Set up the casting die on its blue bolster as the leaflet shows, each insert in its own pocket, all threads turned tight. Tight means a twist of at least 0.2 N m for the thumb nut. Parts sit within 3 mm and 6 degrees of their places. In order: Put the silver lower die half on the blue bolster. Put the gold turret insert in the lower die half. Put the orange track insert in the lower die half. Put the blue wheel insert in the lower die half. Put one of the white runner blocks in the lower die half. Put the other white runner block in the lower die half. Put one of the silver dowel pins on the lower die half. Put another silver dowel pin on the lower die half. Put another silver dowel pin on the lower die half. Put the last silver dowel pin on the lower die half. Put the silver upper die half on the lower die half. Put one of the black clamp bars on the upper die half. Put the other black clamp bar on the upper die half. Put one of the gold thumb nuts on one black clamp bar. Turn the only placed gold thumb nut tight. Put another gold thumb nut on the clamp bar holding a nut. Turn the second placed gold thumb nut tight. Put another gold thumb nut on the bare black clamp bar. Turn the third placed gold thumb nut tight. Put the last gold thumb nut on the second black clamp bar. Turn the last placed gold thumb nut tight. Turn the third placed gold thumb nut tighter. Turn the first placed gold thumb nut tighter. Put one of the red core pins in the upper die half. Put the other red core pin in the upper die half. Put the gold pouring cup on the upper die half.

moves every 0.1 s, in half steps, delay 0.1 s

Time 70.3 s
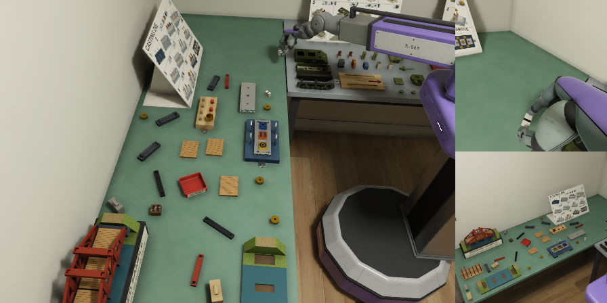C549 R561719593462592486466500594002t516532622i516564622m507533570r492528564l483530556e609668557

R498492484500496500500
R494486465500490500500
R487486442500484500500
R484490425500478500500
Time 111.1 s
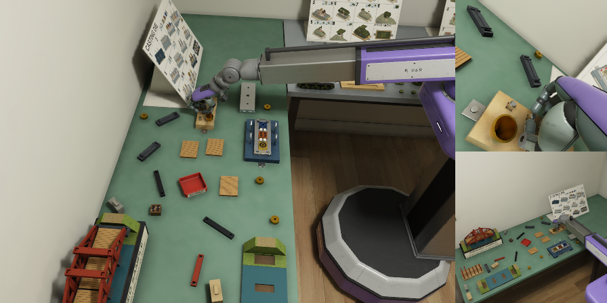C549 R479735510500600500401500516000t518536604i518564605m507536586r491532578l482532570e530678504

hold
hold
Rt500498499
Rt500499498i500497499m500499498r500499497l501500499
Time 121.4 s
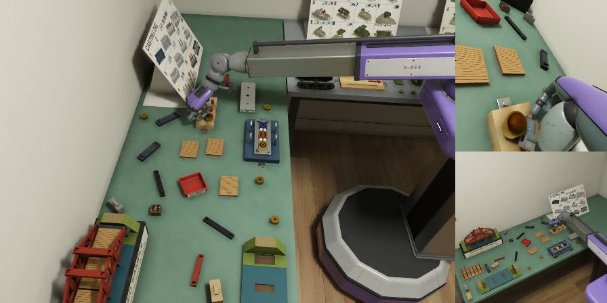C549 R477735501500600500419500441000t517536604i519558604m506537586r491532578l482532570e521679514

R501490502t501502498i501497498l501499496
R503482500m500498496r500499496l501499496
R503478500t500502500m500499496r500499496
R503474498
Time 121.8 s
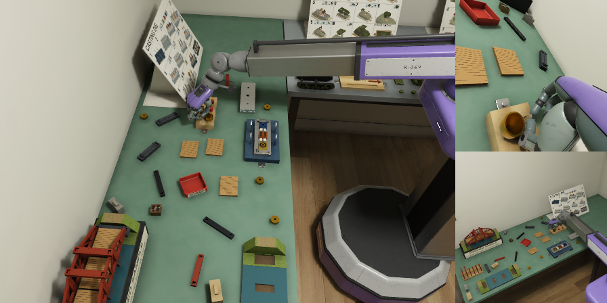C549 R477733501500600500419500441000t518537603i519558603m506535583r492530575l482531566e521678514

R505464496m500500497r500499496l501500499
R516452491
R533444481500504500500
R555446467500506500500
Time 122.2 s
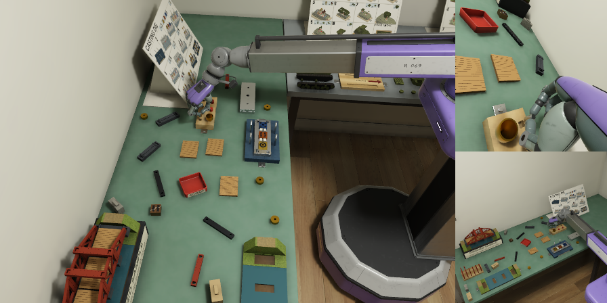C549 R478727501500600500419500441000t517537604i519558604m506534579r492529572l483531564e523672514

R576452451500510500500
R592466439500512500500
R603478431500512500500
R606488429499512498500
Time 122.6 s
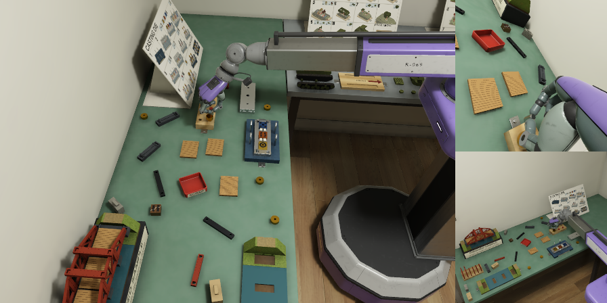C549 R491718492500600500415500447000t517537604i519558604m506534579r492529571l483531563e537664504

R606494429499512498500
R609500429499514498500
R611504428500514500500
R608510430500512500500
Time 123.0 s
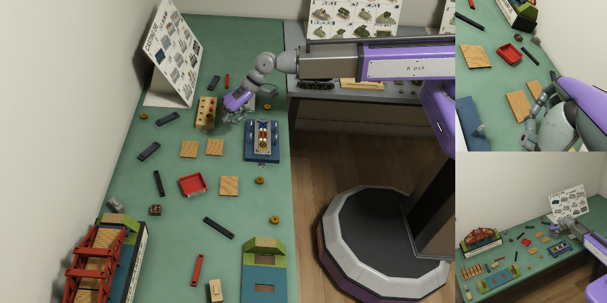C549 R512717478500600500411500454000t517537604i519558604m506534579r492529571l483531563e560662490

R601518435499512498500
R584530445499510498500
R565540457499508498500
R544544472
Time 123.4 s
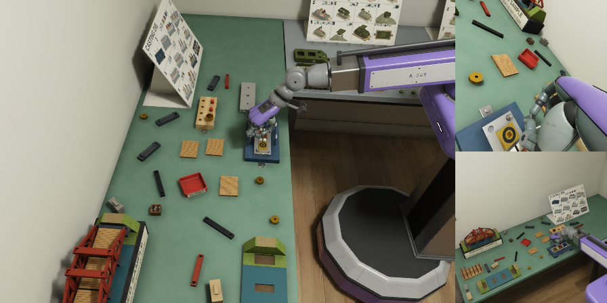C549 R531721465499600500407500462000t517537604i519558604m506534579r492529571l483531563e580665477

R525540484500502500500
R511528494
R504516499
R501506502
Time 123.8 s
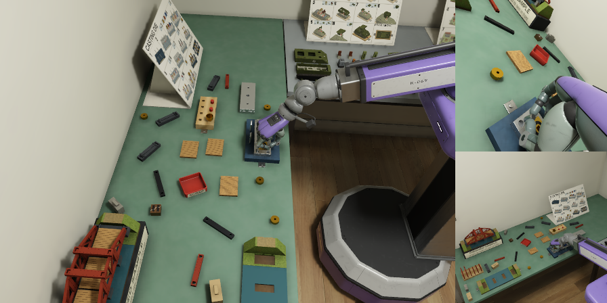C549 R537729461499600500407500464000t517537604i519558604m506534579r492529571l483531563e586671473

R501502502
hold
hold
R503502500503500500500
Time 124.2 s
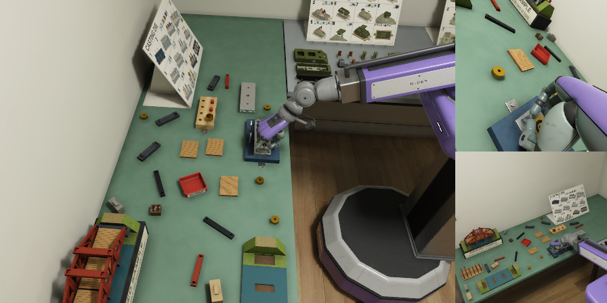C549 R537730461500600500407500464000t517537604i519558604m506534579r492529571l483531563e586672473

R504504502506500501500
R504506502506500501500
R503504500
R501504502
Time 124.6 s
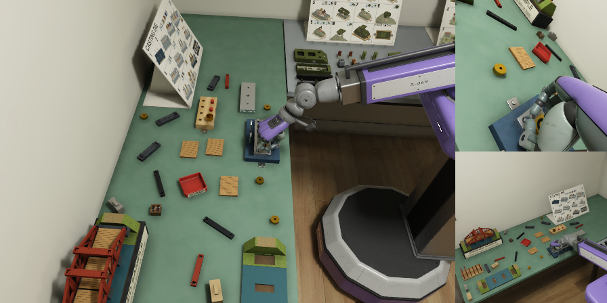C549 R538730461499600503407500464000t517537604i519558604m506534579r492529571l483531563e587672472

R501504502
R501506502
R500504500
R501504502
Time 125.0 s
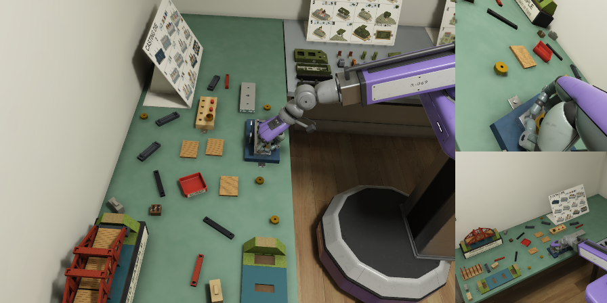C549 R538732461499600503407500464000t517537604i519558603m506534579r492529571l483531563e587673472

R501504502
hold
hold
hold
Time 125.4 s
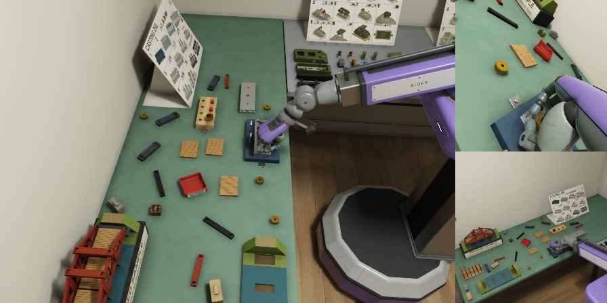C549 R538733461499600503407500464000t517537604i519558603m506534579r492529571l483531563e587674472

Rt500501499i500499500r500500499
Rt501500500i500499500r500500501
Rt500499500i500501500r499500500
Rr500500499
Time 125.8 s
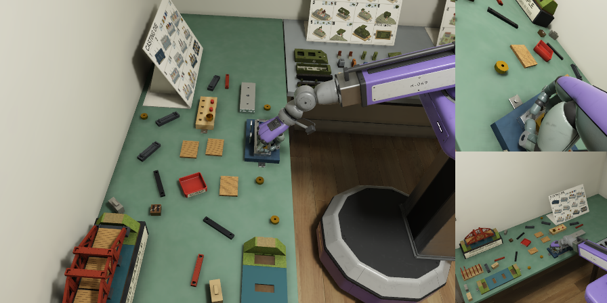C549 R538733461499600503407500464000t518537604i519558604m506534579r492529572l483531564e587674472

Rt500498500i500501500r500500499
Rt500498500i500501500
Rt500495500i499505501l500500501
Rt500494501i499507501m500501503r500501503l500500502
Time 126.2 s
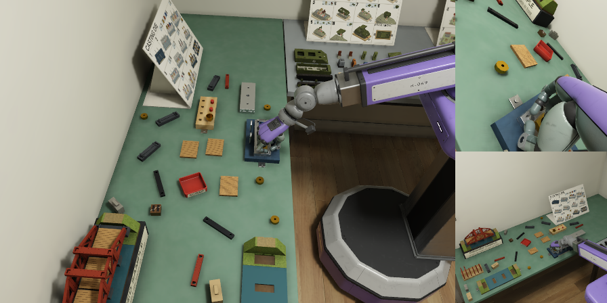C549 R538733461499600503407500464000t518534604i519560604m506534579r492529572l483531564e587674472

Rm500501505l499501504
Rt500498499i499503500m500501506r500501503
Rt500500499m500501505r500501503l500501504
Rm500501503
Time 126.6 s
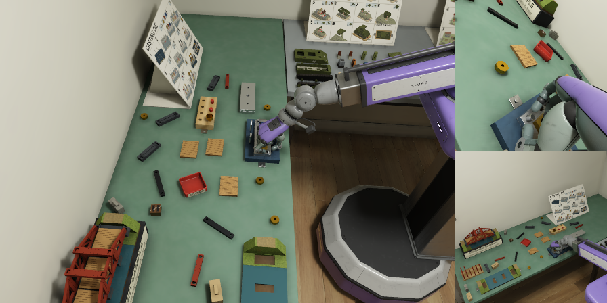C549 R538733461499600503407500464006t518529604i518566605m506535584r492530575l482532567e587674472

R501490502m500501502l500501502
R501476502l500501502
R501464502
R501456502r499500500
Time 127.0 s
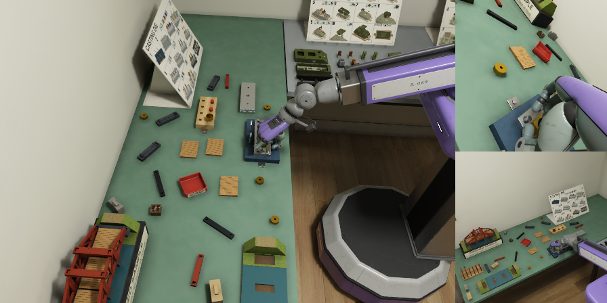C549 R538730461499600503407500464007t518529604i518566605m506536586r492531578l482532570e587673472

R501462502l500500501
hold
hold
hold
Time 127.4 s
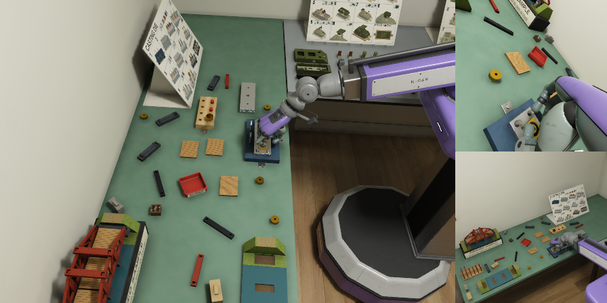C549 R538724461499600503407500464007t518529604i518566605m506536586r491531578l481532570e587667472

hold
Rt500497504i500504506m500502504
Rt501489511i498516513m499510518
Rt499474517i502528515m498535533
Rt498468514i505531508m497554531
Rt499474507i506521502m500556519
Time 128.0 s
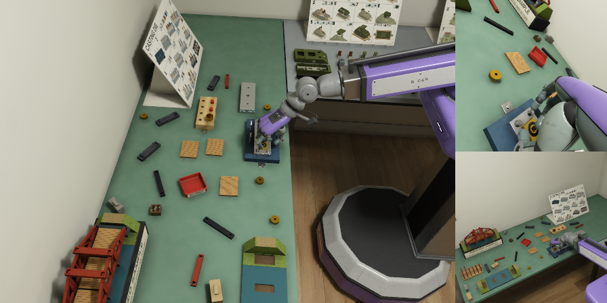C549 R538724461499600503407500464031t518518615i517581618m505547605r491531578l481532570e587667472

Rt500484501i505510499m503537505
Rt500492500i503504499m503519500
Rt498496500m502507499
R500494500t498502500i500499501m501499500
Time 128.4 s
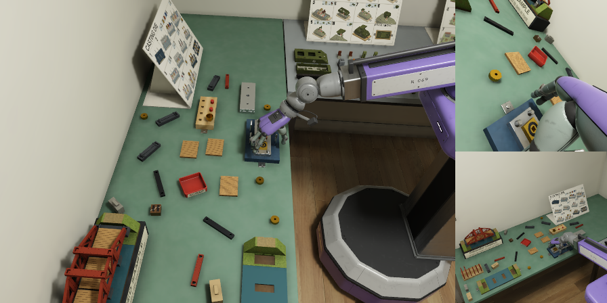C549 R538724461499600503407500464093t517491622i523603619m505602623r491531578l481532570e587667472

R500480500t499507500i500495502m500494500
R501464504t499510500i500492503m500490500
R498452521500504500500t500510500i500491503m500490500
R495450544498508501500t500503501i500498501m500499500l501500500
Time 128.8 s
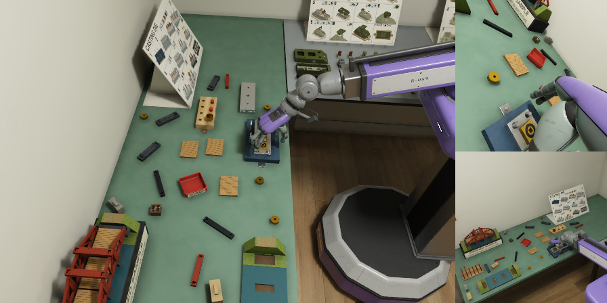C549 R538721461499600503407500464087t515496622i524599621m506599623r491531578l481532570e587665472

R487466580498512501500t500505500i500497501m500499500r500499496l501499497
R481486609500518500500t500501500m500499500r501500500l501500501
R478498628499520498500m500499500l501500501
R476498632499522498500t500502500i500497501m500497500r500500498l501500499
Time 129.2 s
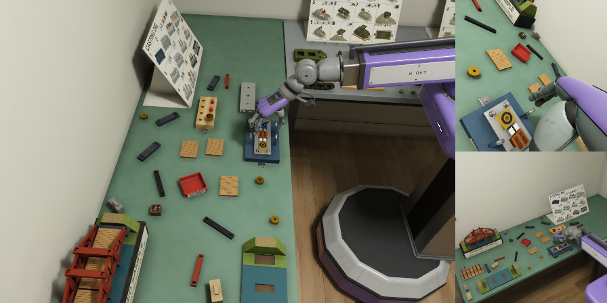C549 R535715475499600503404500471076t515503623i524594622m506595623r491531576l482532569e586659482

R475498635498522501500t500500499i500499500r499500500l500501501
R477500634500522500500t500502500i500498501m500499500
R479502633500522500500t500503500i500498501m500499500r500499498l501500499
R478506631500522500500t499500500i500499500r500501500l500500501
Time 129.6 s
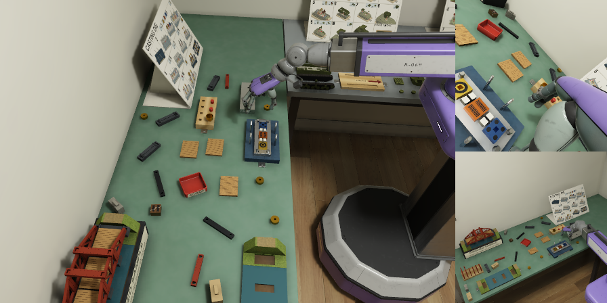C549 R531714500500600501401500486073t515503622i524592622m506592623r491531578l482532570e582660501

R476514629500522500500i500501500
R477524624500520500500t500498500r500501501
R481540609501518502500
R486550582501514502500
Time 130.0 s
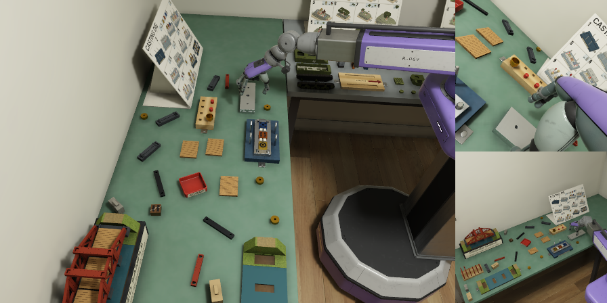C549 R526717525500600499400500500073t515504622i524591622m506592623r491532578l481532570e576662519

R492554550501510502500
R496548528
R500532510
hold
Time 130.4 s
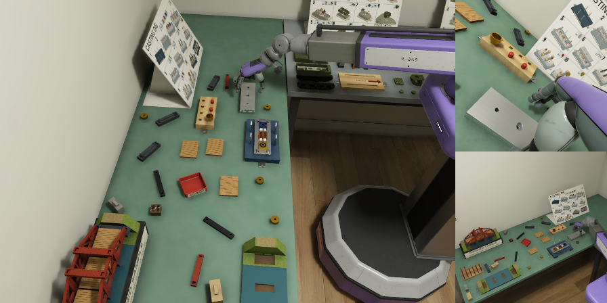C549 R524727537500600499400500507073t515503622i524592622m506592623r491532578l481532570e574671528

hold
hold
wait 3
R500498497
hold
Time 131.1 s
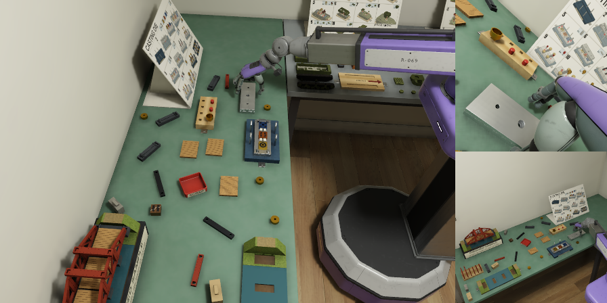C549 R524729538499600500400499507073t515503622i524592622m506592623r491532578l481532570e574672528

hold
hold
R503516500
R503532500500500497500
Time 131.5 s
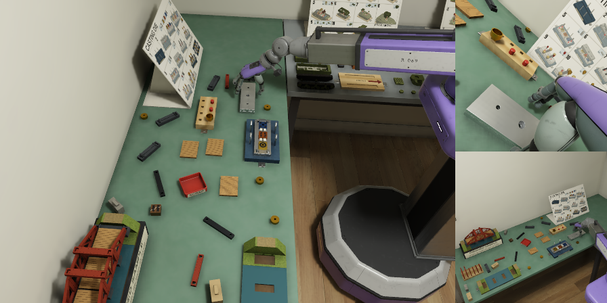C549 R524729537499600500400499507073t515503622i524592622m506592623r491532578l481532570e574672528

R501534502
R500524500
R502512499
hold
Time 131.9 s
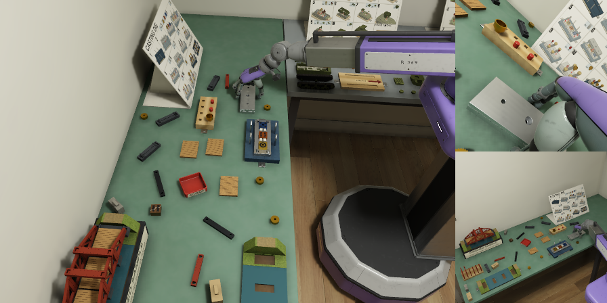C549 R524735537501600500400501507073t515503622i524592622m506592623r491532578l481532570e573677528

hold
hold
Rt500504500i500496501m500497500
Rt500505500i500495501m500496500
Rm500496500
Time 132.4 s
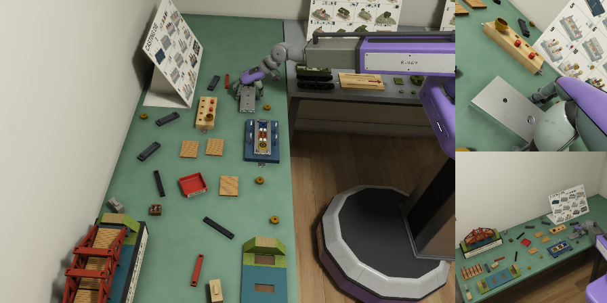C549 R524735537501600500400501507070t515505622i524590623m506590623r491532578l481532570e573678528

Rt500503500i500497500m500495500
Rm500495500
Rt500502500i500498500m500495500
Rt500502500i500496500m500495500
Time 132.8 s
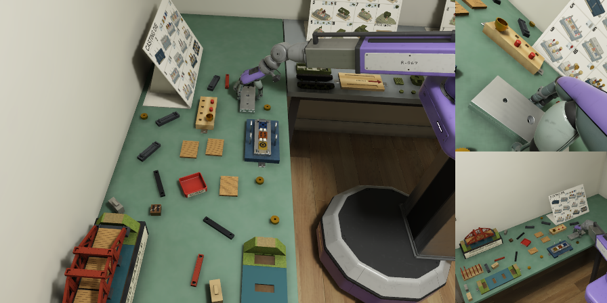C549 R524735537501600500400501507061t515509622i524586623m506585623r491532578l481532570e573678528

Rt500503500i500496500m500499500
Rt500503500
Rt500504500i500502500
Ri500503500
Rt500503499i500497500m500497499l501500500
Rt500511498i499492500m500492498r500499496l501500498
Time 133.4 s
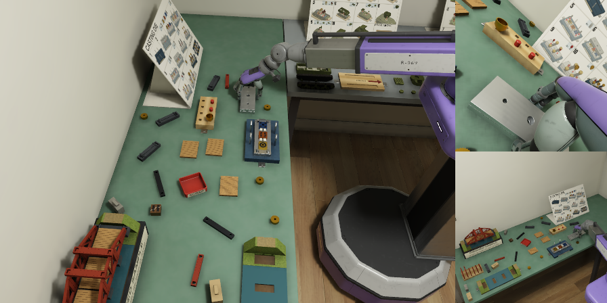C549 R524735537501600500400501507056t515513622i524585623m506584623r491532578l481532570e573678528

Rt501519497i499488500m500488498l502499496
R501492502t501521496m500488498r500499496
R503482500i499489500r500499496l502500496
R502468499t501521496r500499496l502500496
R502454496r500499496
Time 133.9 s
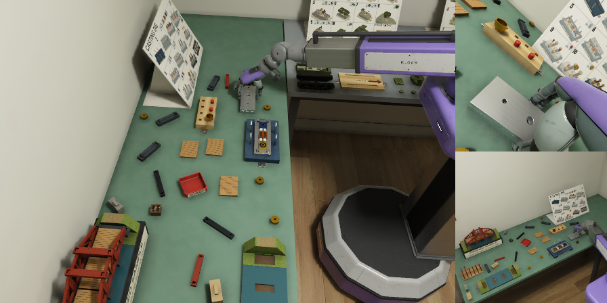C549 R524734537501600500400501507053t515514622i524582623m506582623r492531574l483531566e573677528

R503438488r500499496l501499496
R505430474
R510432453r500499496l500499496
R514436432t502521495r500499496l500500497
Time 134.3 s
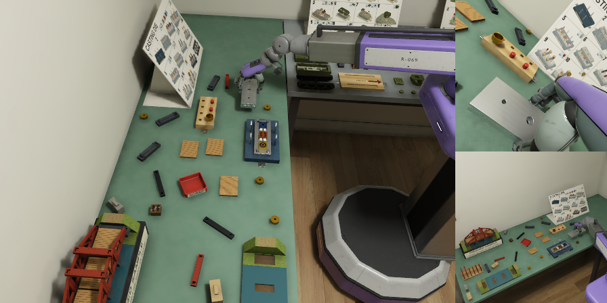C549 R524724535501600500400501507053t515514622i524582623m506582623r492530570l484530561e574668526

R519448411
R521462397r500500496
R522476389
R522486389
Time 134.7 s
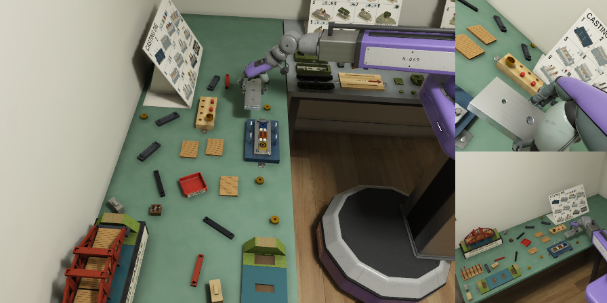C549 R527715519501600500400501507053t515514622i524582623m506582623r492529567l483530558e578660512

R522492389r500500497l501501500
R522496389
R522500392
R520506403
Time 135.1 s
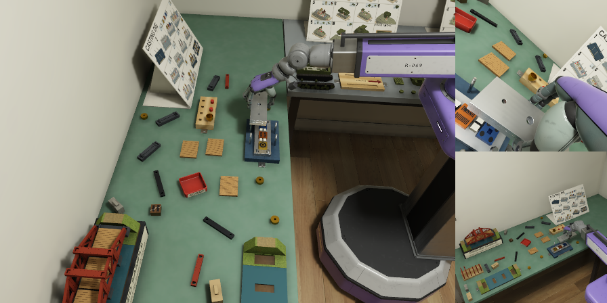C549 R531713497501600501400501507053t516514622i524582623m506582623r492529565l483531557e583658493

R517518423
R514532445
R506538468
R503538488
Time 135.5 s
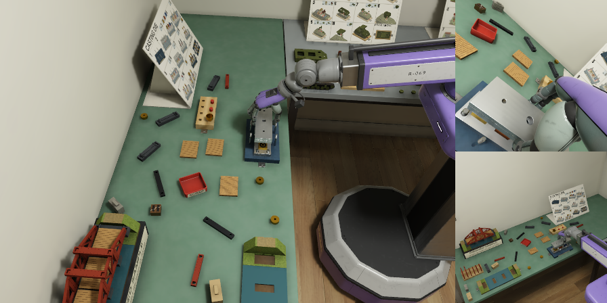C549 R535717481501600501400501507053t516514622i524582623m507582623r492529564l483531556e587662480

R502526496
R503512500
hold
hold
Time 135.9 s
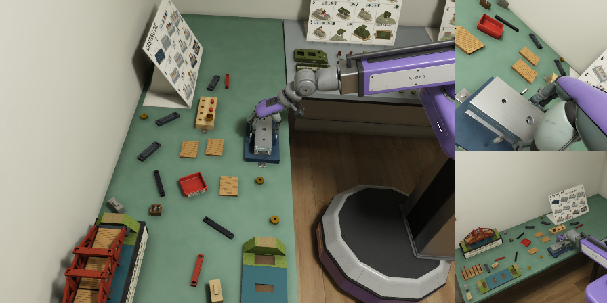C549 R535724479501600500400501507053t516514622i524582623m507582623r492529564l483531556e587667478

hold
hold
R502494503
hold
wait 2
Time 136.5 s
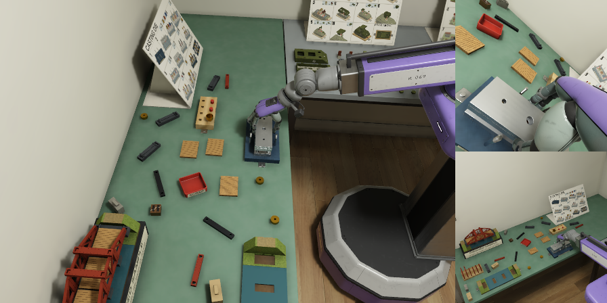C549 R535724479501600500400501507053t516514622i524582623m507582623r492529564l483531556e587666479

R501498502496500498500
R498500501493498498500
R498502501
R501502502
R503502500t500521496i500490499m499489498l500500501
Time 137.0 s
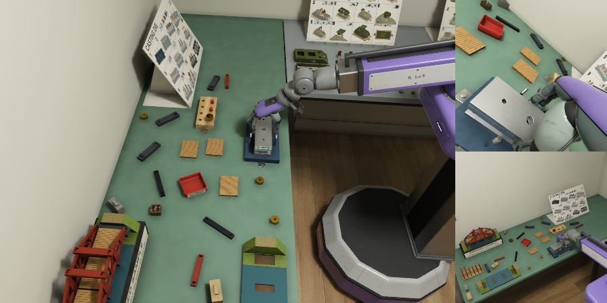C549 R535724479502600497400502506053t516514622i524582623m507582623r492529564l483531556e586667480

R501502502
R501504502
R501504502
R503504500
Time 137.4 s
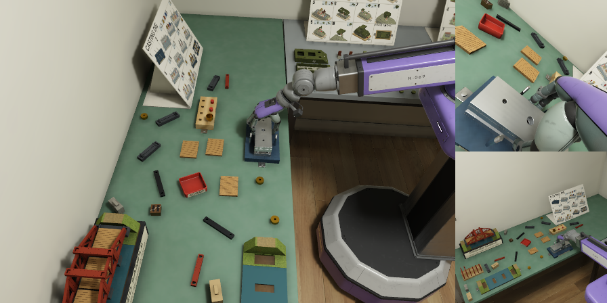C549 R535726479502600497400502506053t515514622i524582623m506582623r492529564l483531557e586668480

R503502500
R501502502
R501502502
hold
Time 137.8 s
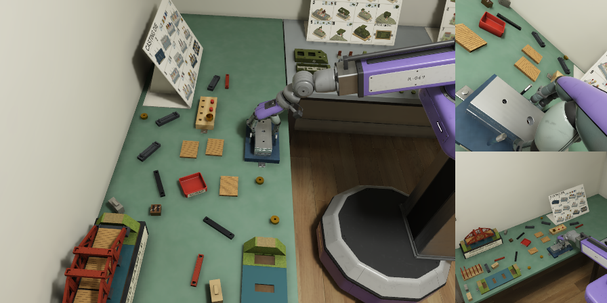C549 R535727479502600497400502506053t515514622i524582623m506582623r492529564l483531557e586669480

hold
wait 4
R501500502t501511498i500495500m500494499r500500499
Rt500501500i500501500m500501500r500500501l501500500
Rt500499500r500500499l500500499
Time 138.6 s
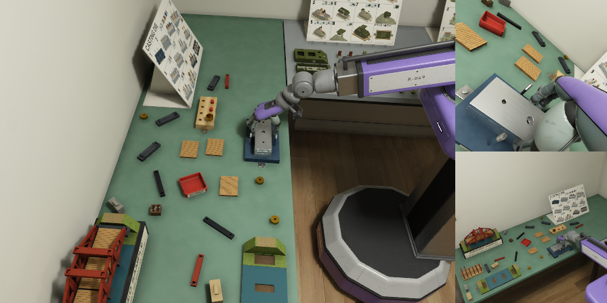C549 R535728479502600497400502506053t515514622i524582623m506582623r492529564l483531557e586670480

Ri500501500m500501500r500500499l499500500
Rt500499500i500501500m500501500r500500499l500500501
Ri500501500m500501500l500500501
Rt500495500i500505500m500505500r500500501
Rt500493500i500506500m500506500r499501507l500500506
Rr499501506l500500509
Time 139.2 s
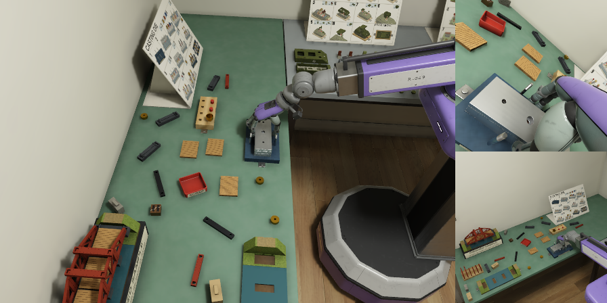C549 R535728479502600497400502506062t515509622i524587623m506586623r492529565l482531557e586670480

Rt500497500l500499508
Rr500501507l500501507
Rr500502506
R503490500r500501504l500502505
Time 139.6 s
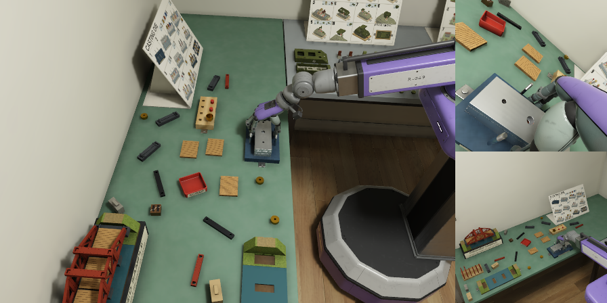C549 R535728479502600497400502506070t515505622i524590623m506590623r492530574l482531566e586670480

R503478500r500501502
R501468502r500500501
R500462500l500501502
R500468500
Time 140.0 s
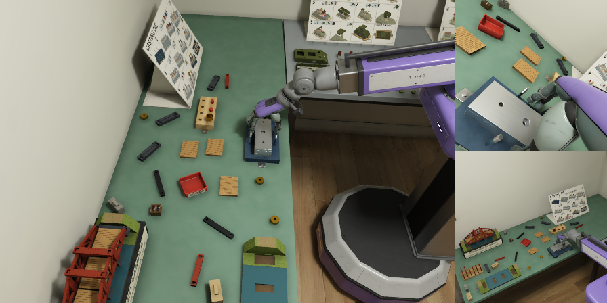C549 R535724479502600497400502506070t515505622i524590623m506590623r492531578l482532570e586667480

R501482502
R501494502
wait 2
Ri499501500m500499500
Rt500497500i497504499m499489499
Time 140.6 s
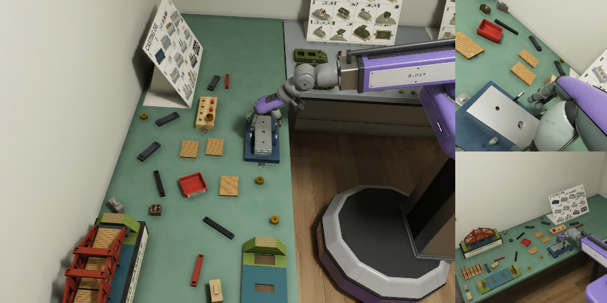C549 R535720479502600497400502506070t515505622i524590623m506590623r492531578l481533570e586664480

Rt500492500i494509497m499469490
Rt500488500i494511497m499456476
Rt500488500i494510497m501460468
Rm501476474
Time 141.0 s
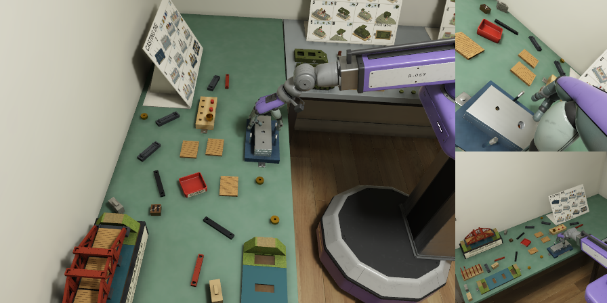C549 R535720479502600497400502506065t515496622i518600620m505553608r492531578l481533570e586664480

Rm501492490
Rm501497494
hold
R497500492500498500500t500504500i500497501
